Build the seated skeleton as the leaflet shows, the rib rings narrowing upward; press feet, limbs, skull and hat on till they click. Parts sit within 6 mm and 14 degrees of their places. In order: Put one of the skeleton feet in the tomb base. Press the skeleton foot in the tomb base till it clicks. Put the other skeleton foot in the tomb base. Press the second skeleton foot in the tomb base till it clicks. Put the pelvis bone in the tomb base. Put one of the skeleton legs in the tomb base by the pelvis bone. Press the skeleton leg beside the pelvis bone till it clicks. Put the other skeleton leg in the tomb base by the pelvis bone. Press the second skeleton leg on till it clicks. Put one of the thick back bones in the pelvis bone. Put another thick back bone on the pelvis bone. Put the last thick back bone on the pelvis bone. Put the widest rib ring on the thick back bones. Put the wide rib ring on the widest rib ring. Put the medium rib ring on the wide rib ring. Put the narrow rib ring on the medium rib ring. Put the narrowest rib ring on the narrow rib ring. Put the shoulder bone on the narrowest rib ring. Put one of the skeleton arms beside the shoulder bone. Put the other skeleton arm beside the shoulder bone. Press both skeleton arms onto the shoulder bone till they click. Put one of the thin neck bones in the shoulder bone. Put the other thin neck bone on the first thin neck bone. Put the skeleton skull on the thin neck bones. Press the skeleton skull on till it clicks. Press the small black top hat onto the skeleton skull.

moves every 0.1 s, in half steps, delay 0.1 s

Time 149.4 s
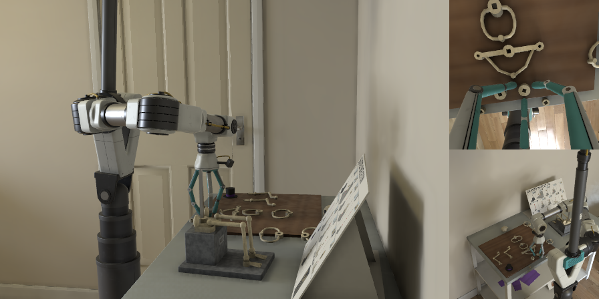C509 R483613653500600500425500433039t500474699i522513699m478513699e457523570

hold
Rt500505500m504497500
Rt500505500i496498500m504498500
Rt500505500i496498500m504498500
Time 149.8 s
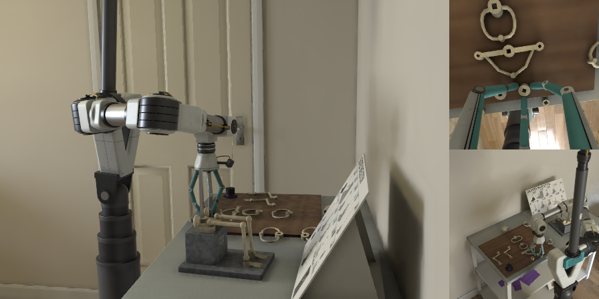C509 R483613653500600500425500433028t500480699i519511699m482510699e457523570

Rt500505500i496498500m504498500
Rt500501500i500499500m504498500
Rt500501500i499499500m501499500
Rt500505498i493496498m506496498
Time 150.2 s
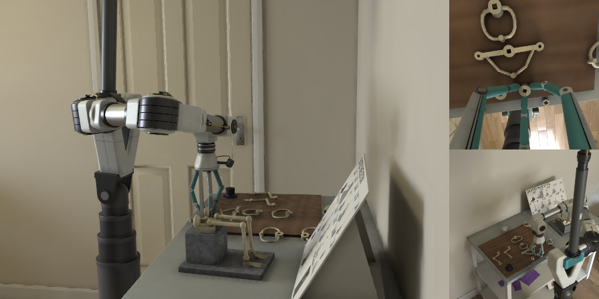C509 R483613653500600500425500433024t500482700i518511700m485509700e457523570

Rt500510497i488493496m511494496
Rt500510496i487492495m512493495
Rt500509497
hold
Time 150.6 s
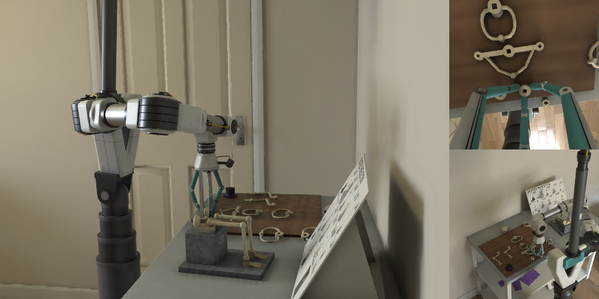C509 R483613652500600500425500433022t500484699i517510699m486509699e457523570

Ri488493496
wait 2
R499474501
R499448496500498500500e486468493
R500418476
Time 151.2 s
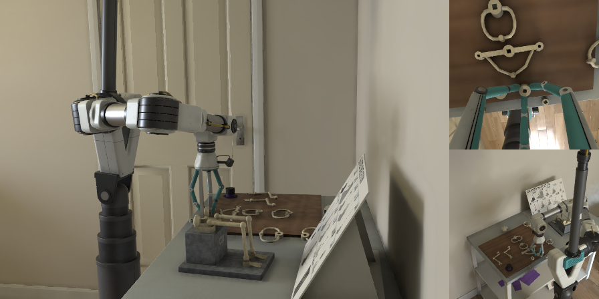C509 R483611652499600500425500433021t500484699i517510699m486508699e457523570

R499408450500496500500
R499410421500494500500
R498418401500492500500
R498424389499492501500
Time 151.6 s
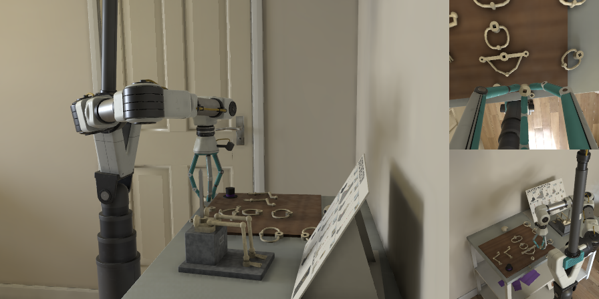C509 R484595640500600500428500431021t500484699i517510699m486508699e444514561

R499426387499492501500
R500428388499492501500e397488452
R500428388500492500500
R500428388499492499500
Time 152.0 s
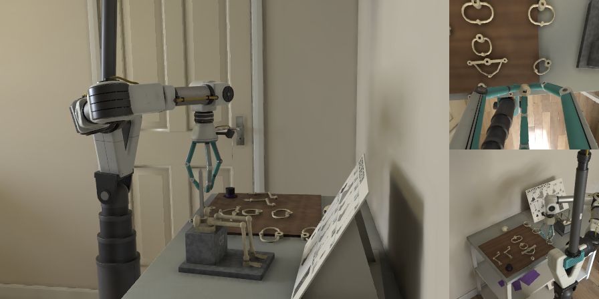C509 R484583620500600501431500427021t500484699i517510699m486508699e427512552

R500428388499492499500
R500430388497492500500
R501428387499492501500
R500428388499492501500
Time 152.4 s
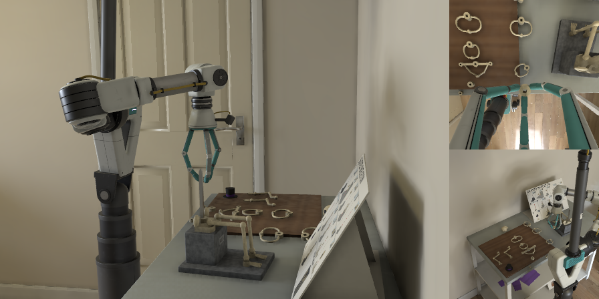C509 R484572602500600500434501425021t500484699i517510699m486508699e416513549

R500426388499492501500
R500428388497492500500
R500428388497492500500i488492496e465490496
R500428388499492499500
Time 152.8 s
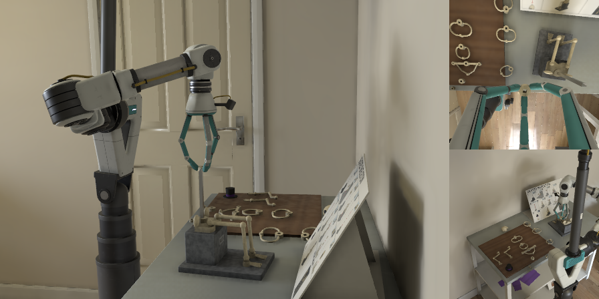C509 R484558580500600500439500421021t500484699i517510699m486508699e406512547

R500428388499492499500
R500438391497492500500
R499452399
R499486429499496501500
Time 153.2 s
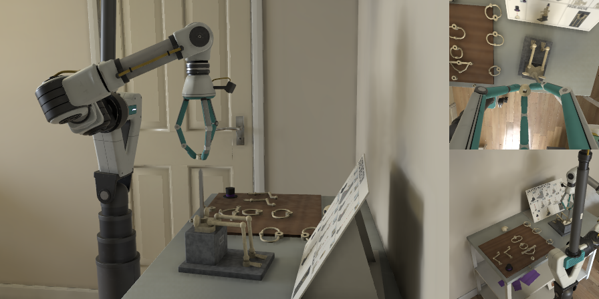C509 R485549562500600501442501419021t500484699i517510699m486508699e404510547

R498514462
R498524486
R499516499497498500500
hold
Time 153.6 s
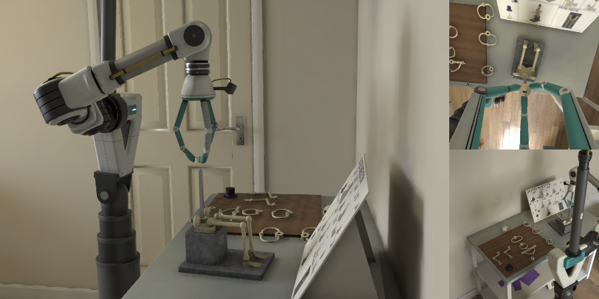C509 R485550555500600501443500418021t500484699i517510699m486508699e403511547

hold
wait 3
R498504504500502500500
R499510501
R499514501
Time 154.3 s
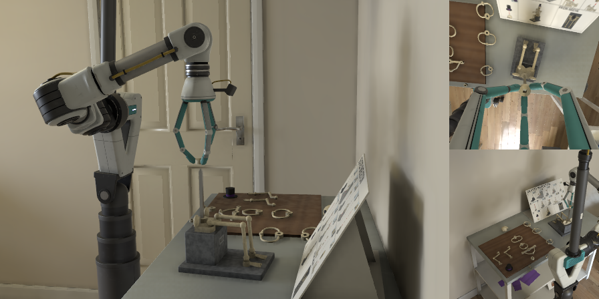C509 R485551555500600500443500418021t500484699i517510699m486508699e403512547

R499512501
R498514504
R498518504
R498526504
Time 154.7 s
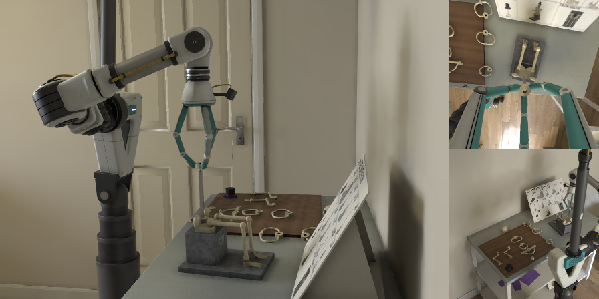C509 R485554555500600500443500418021t500484699i517510699m486508699e402513547

R497534503
R498552504
R498570504
R500588503e476526497
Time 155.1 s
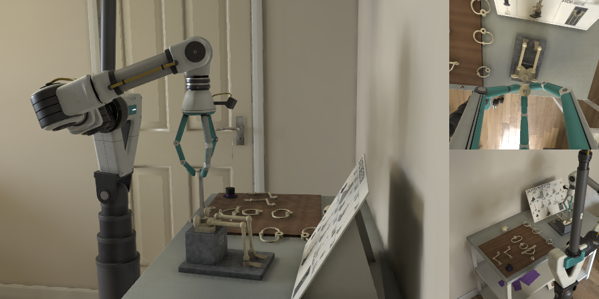C509 R484560555500600500443500418021t500484699i517510699m486508699e401515546

R499596501e478524496
R497592503
R497578503
R498560504
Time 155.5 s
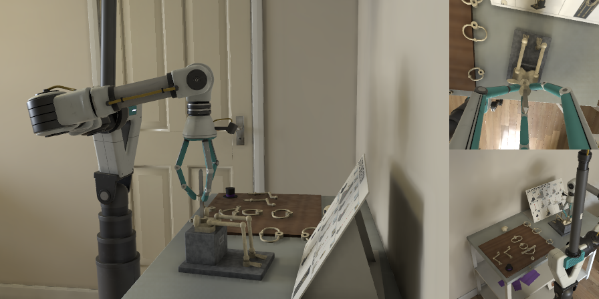C509 R484576555499600500443499418021t500484699i517510699m486509699e398519545

R500542503
R500522503
hold
R498500504
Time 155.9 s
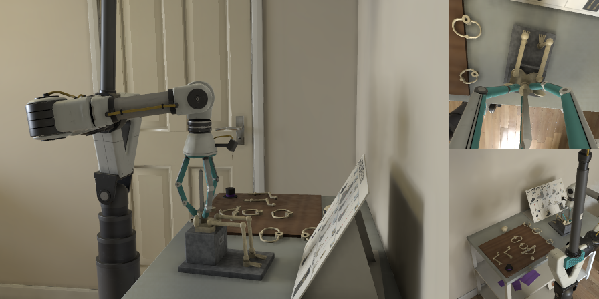C509 R484585555499600500443499418021t500484699i517510699m486509699e397521545

hold
hold
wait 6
Rt500504499i494496498m505496498
Rt500499500i500500501m500500501
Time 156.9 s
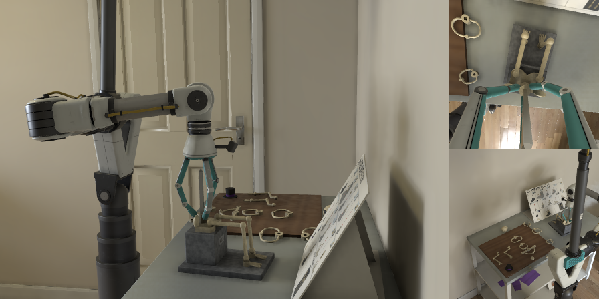C509 R484586555500600500443500418022t500484699i517510699m486509699e396521545

Ri501500500m499500500
Rt500498500i501501500m499501500
Rt500498500i502501499m498501499
Rt500497500m498501500
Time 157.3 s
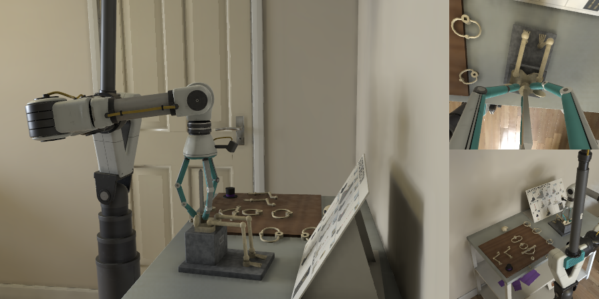C509 R484586555500600500443500418026t500482699i519511699m484510699e396521545

Rt500495500i503502500m497502500
Rt500495500i501501500
Rt500495500
hold
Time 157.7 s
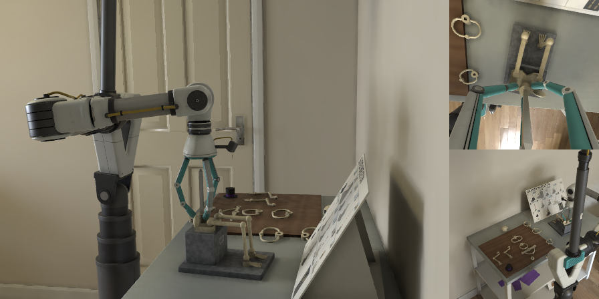C509 R485586555500600500443500418033t500478699i521513699m482512699e396521545

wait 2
R500470503t500498501i501500500m497501500
R500442503t500497501
R500406503m497501500
R498384504t500499500i501500500
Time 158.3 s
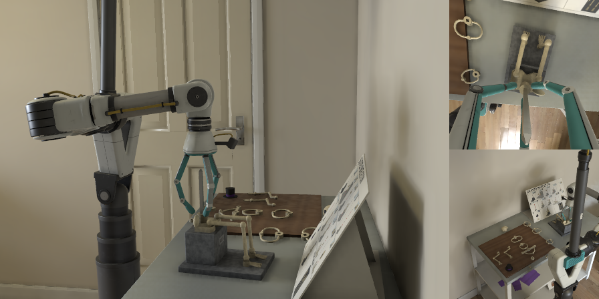C509 R485580555500600500443500418037t500474699i521513699m479513699e397520545

R498368504t500501500e518466505
R498366507500500500500e522458507
R498382525
R500406551
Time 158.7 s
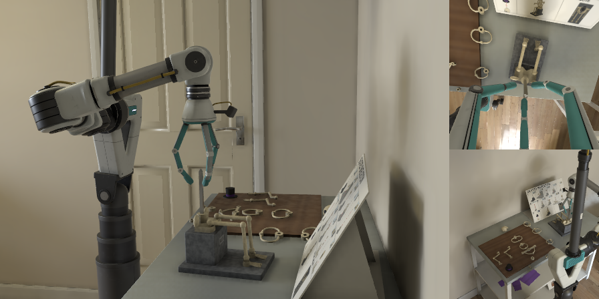C509 R485561555500600500443500418038t500474699i522513699m478513699e400515546

R499458584500498500500
R499506608
R498538622500496500500
R499550626e521504503
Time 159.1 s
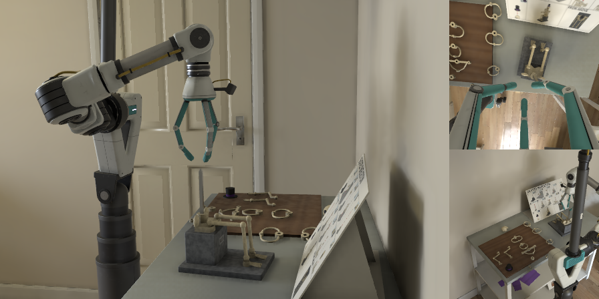C509 R485551567500600500443500418038t500474699i522513699m478513699e404511547

R501552628e529498506
R501552628501498501500
R501550628501496501500
R501552628
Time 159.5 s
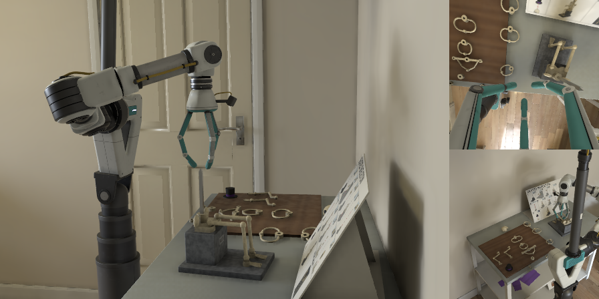C509 R485562591500600499445499417038t500474699i522513699m478513699e412510549

R499552626501496499500
R499552626
R499552626501496499500e571494526
R501552628
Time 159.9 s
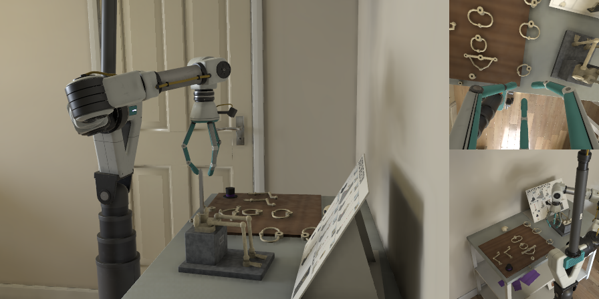C509 R485570610500600499447499415038t500474699i522513699m478513699e421510551

R501552628
R499552626501498501500
R499552626501496501500
R499552626e597504561
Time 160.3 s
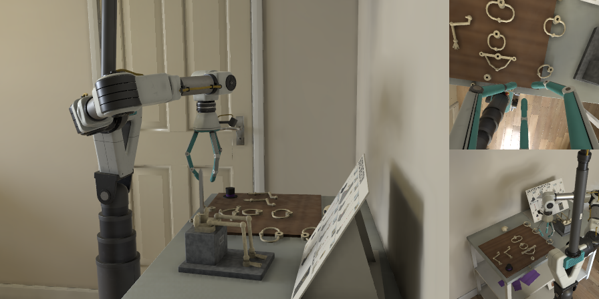C509 R486579631500600499448499415038t500474699i522513699m478513699e438509558

R499552626501496499500e596506570
R498552625e592508574
R498558616e585518572
R499562599501498499500
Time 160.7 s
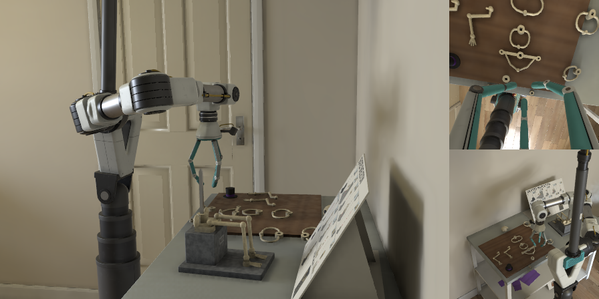C509 R486589653499600499450499414038t500474699i522513699m478513699e456509571

R499562568
R498556537
R498536513
R498518504
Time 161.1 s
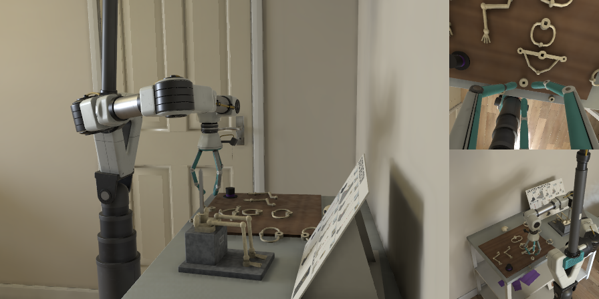C509 R486600666500600499451499413038t500474699i522513699m478513699e467514581

hold
hold
hold
hold
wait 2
